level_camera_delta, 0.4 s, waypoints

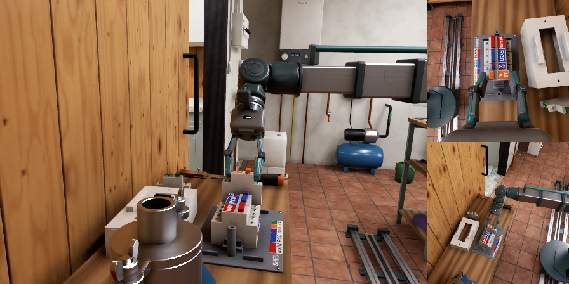R 64 200 661, -12 80 -59, -98 0 20, 43. Camera 309, 0 21 98, 100 -2 0

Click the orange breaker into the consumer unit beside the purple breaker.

R500512498500500500490
